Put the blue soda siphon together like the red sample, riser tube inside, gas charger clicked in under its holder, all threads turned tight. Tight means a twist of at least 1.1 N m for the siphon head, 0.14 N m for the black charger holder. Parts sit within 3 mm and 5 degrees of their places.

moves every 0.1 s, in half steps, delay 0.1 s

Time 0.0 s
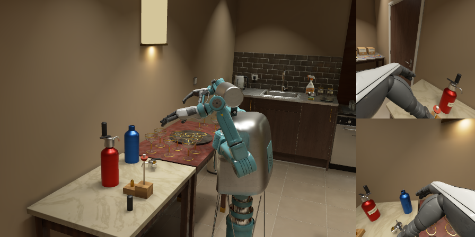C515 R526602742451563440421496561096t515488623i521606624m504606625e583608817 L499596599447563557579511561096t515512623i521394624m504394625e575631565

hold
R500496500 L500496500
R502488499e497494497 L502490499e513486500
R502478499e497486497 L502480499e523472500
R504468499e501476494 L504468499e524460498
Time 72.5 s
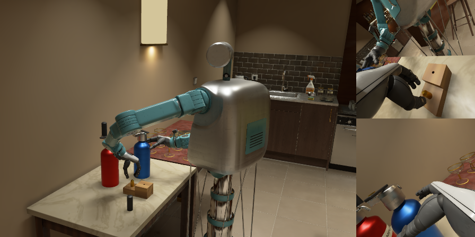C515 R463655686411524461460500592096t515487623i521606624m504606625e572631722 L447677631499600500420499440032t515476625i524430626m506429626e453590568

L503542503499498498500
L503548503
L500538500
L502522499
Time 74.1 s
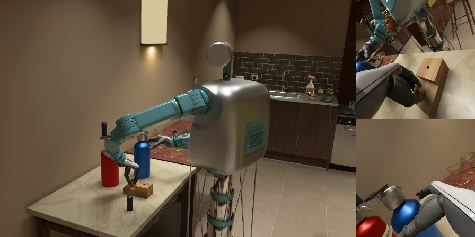C515 R463655686411524461460500592096t515487623i521606624m504606625e572631722 L447687631500600500420500440011t515466624i524440625m506441625e453595572

Lt501486496i499508498m500507497
hold
Lt501488497i499506498m500506498
Lt501490497i499505498m500505498
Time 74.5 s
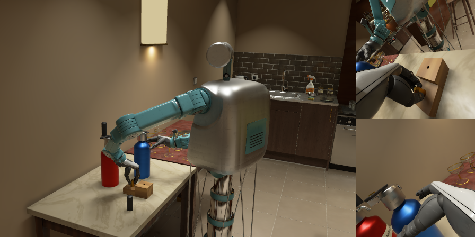C515 R463655686411524461460500592096t515487623i521606624m504606625e572631722 L447687631500600500420500440009t515466624i524441625m506441625e453595572

L500486500t501493498i499504499m500504499
L500462500t500494498i499503499m499503498
L498438504t500495499m499503499
L496424508t500496499i499502499m500502499
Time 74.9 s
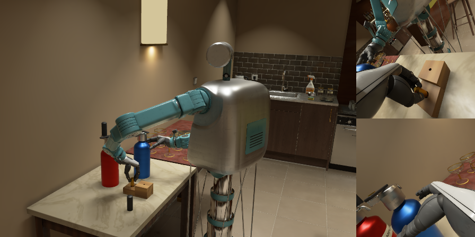C515 R463655686411524461460500592096t515487623i521606624m504606625e572631722 L447682631500600500420500440010t515466624i524440625m506441625e453593570

L495416519500496500500
L494410533499490498500
L490404544500488500500e493468501
L489404550500488500500m500503499e491468508
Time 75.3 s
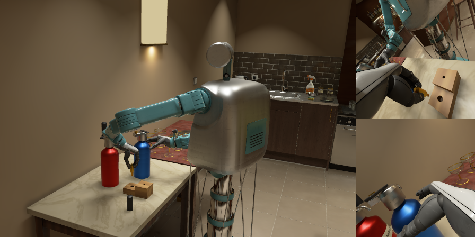C515 R463655686411524461460500592096t515487623i521606624m504606625e572631722 L446664636500600499423499436011t515467624i524440625m507441625e453587566

L490404549502486499500t501494498i500503499
L490404549500486497500t501493498m499504498
L492404545500484500500t501492498i499504499
L494402543500482500500t500494498i499503499
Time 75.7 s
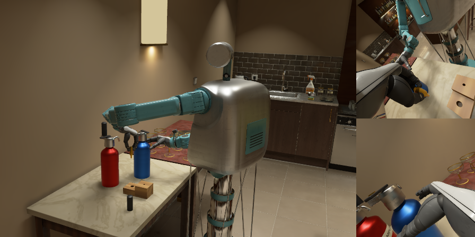C515 R463655686411524461460500592096t515487623i521606624m504606625e572632722 L444644646500600500429500429011t516466624i524440625m506441625e451581568

L497400541500480500500
L501400540500478500500t500493498
L505408547500476500500t500492498i499504499e491470520
L509420562502474499500t501489497i499505499m500505498e488470533
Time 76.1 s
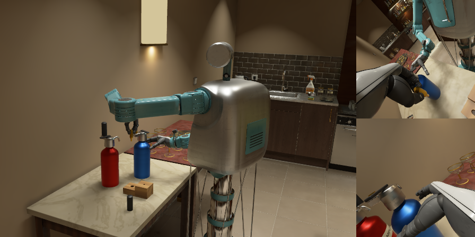C515 R463655686411524461460500592096t515487623i521606624m504606625e572632722 L443623655500600500441499419010t515466624i524440625m506442625e450576570

L512436572502474499500t501488496i499506498
L513454577500476500500t501492498i499504499
L511478565500480500500t500493498m500504499
L508506548500486500500
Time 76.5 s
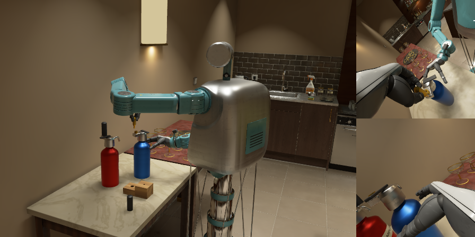C515 R463655686411524461460500592096t515487623i521606624m504606625e572631722 L446611670500600499456500410010t516466624i524440625m506442625e447571579

L506518526500492500500t500494498
L503512510i500503499m500503498
L501504502t500495498
Lt500495499i500502499
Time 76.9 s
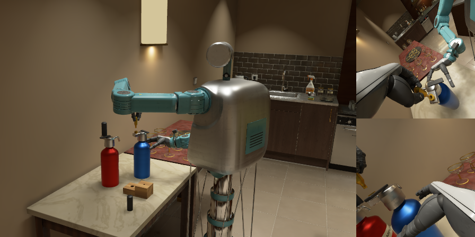C515 R463655685411524461460500592096t515487623i521606624m504606625e572631722 L447613675500600499461499408011t515467624i524440625m506442625e446571584

Lt500494499i499503499
R500504500 L500502500t501490498i499504499m500504499
R497522500 L500512500503500500500
R494542499e493508485 L502522499504500499500t500491497
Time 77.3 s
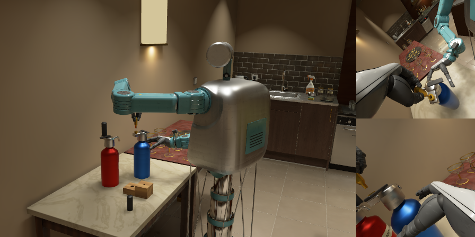C515 R463655686411524461460500592096t515487623i521606624m504606625e572631722 L447614675500600500461500408010t515466624i524440625m506441625e446572584

R493556498e491510479 L500522497t500494498i500504499
R490556498 L500516500t500496498i500503499m500504498
R482548494 L498512501t500497499m500503498
R473534489 L500512500i499502500m500502499
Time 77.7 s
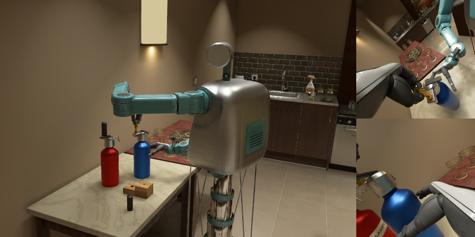C515 R461666685411524461460500592096t515487623i521606624m504606625e570633718 L447618675501600501461502408011t515467624i524441625m506442625e446574583

R470522488 L500510500t500494499m500503499
R473514489 Lt500492498i499503499
R485508494 Lt500493498
Lt500495499i500502499
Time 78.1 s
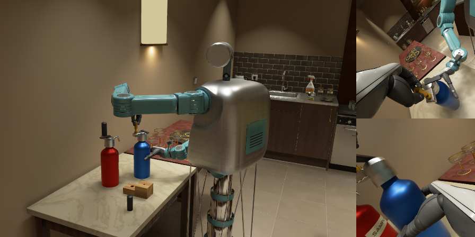C515 R455671683411524461460500592096t515487623i521606624m504606625e565634711 L447619675500600501461501408011t515467624i524440626m506441625e446574583

Lt500496499
Rm500497500 Lm500503499
Rm500494500
Lt500496499i499501500
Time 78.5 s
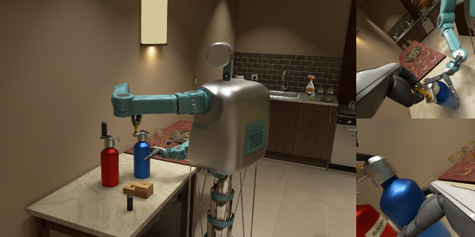C515 R455671683411524461460500592096t516486623i521606624m504604625e565634710 L447619675500600501461501408011t515467624i524440625m506441625e446574583

Rm500494500 Lm500502499
Rm500494500 Lt500497499
Rm500494500 Li500502499
R499500498t500510503i500495502m500498501
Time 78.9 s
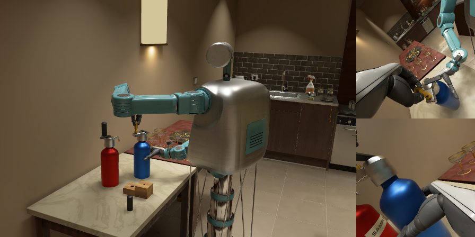C515 R455671683411524461460500592096t516486622i521606624m504598625e565634710 L447619675501600501461501408011t515467624i524440626m506441625e446574583

Rt500527505i500485504m500493501
Rt501542504i499475504m500487500 Lt501495499m500503499
Rt501544502i499473504m500483499 Lt501493498i499502499
Rt501540502m500482499
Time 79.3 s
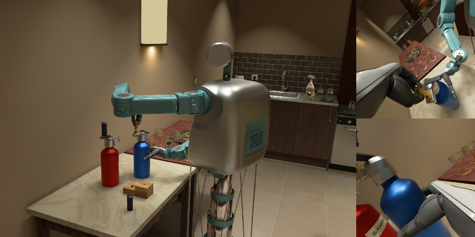C515 R455671683411524461460500592091t516493625i521601626m504599625e565634710 L447619675500600501461501408011t515467624i524440625m506442625e446574583

R498502501 Lm500504498
R498504501 Li500504499
R498506501 Lt500493498
R498508501 Lt500492498
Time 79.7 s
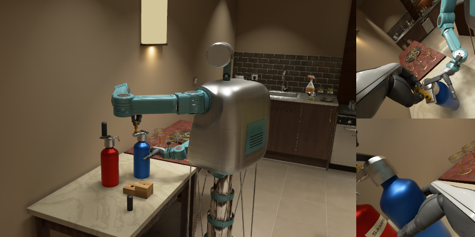C515 R455671683411524461460500592091t516493624i521600626m504598625e565634710 L447619675500600501461501408010t516466624i524440625m506442625e446574583

Lm500504498
hold
Rt499540501 Lt500493498
L500500500i499503499
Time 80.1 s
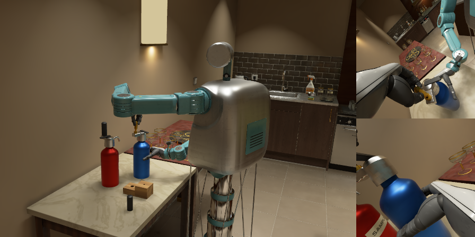C515 R455671682411524461460500591091t517493625i521600626m504598625e565634710 L447619675500600501461501408010t516466624i524440625m506442625e446574583

Lt500494498
L497502500502500499500t501488497i499505499m500506498
L494506499t502481493i498509497m499510496
Rt498539501m500483499 L494510499502500499500t502478492i498510497m499511495
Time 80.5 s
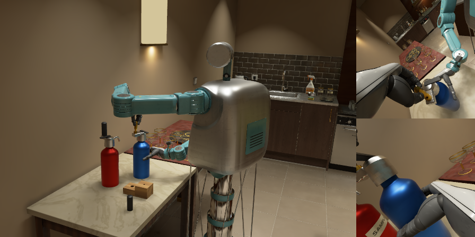C515 R455671682411524461460500591090t517494625i521600626m504598625e564634710 L447619674501600502461502408010t516466624i524441625m506442625e446574583

L496512501t502480492
L498512501t501481493
L500514500
L500518500t501480493i497512496m500511495
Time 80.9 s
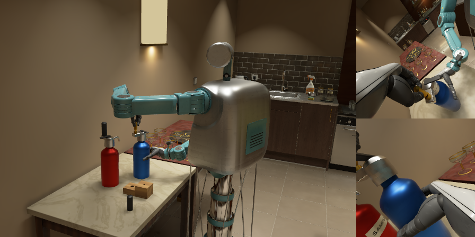C515 R455671682411524461460500592090t517494625i521600626m504598625e564634709 L446621675501600503461503408008t516465624i524441625m505442625e446575582

L499522498t502478491i497513495m500512494
L499522498t502476490
Lt502477491i498512496
Li498511496
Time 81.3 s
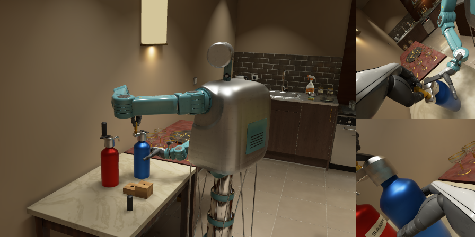C515 R455671683411524461460500592090t517494625i521600626m504598625e565634710 L447621675501600504461504408008t516465624i524441625m506443624e446576582

Rt497538501i500476503 Li497512496m500510496
hold
L495520497
L496510495t501479492i498511496e500494497
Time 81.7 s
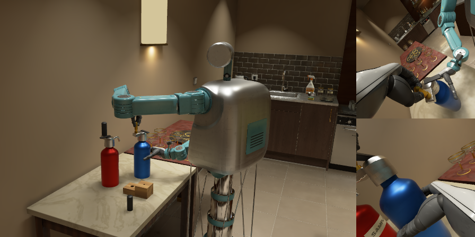C515 R456671683411524461460500592090t517493624i522600626m504598625e565634710 L447621675501600504461504408008t516465624i524441626m506443624e446576582

L496500495m499510496
L497496497t501480493
L499494498499500498500t501481493m499510495
L499492498t501482493i497510496m500509495
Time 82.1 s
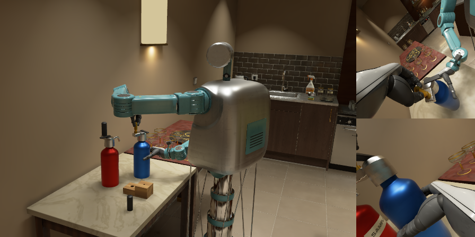C515 R455671683411524461460500592090t516493624i522599626m505598625e565634710 L446621675501600503461503408008t516465624i525441626m506442625e446574582

Lt501483494m500509496
Lt501484494i498509496m500508496
hold
hold
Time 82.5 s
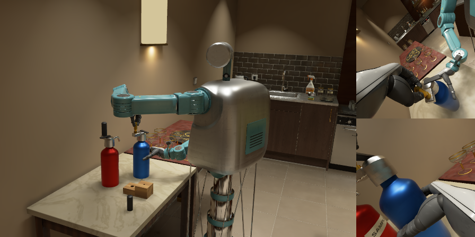C515 R454671683411524461460500592090t516493624i522599626m505598625e564634710 L446620675502600502461503408009t516465624i524440625m506442625e446574582

L500498500t500492498i499505499m500504498
L500502500t500501500i499500500m500499500
Ri498478503 Lt500501500i500499500
L502504499t500501500i500498500m500498500
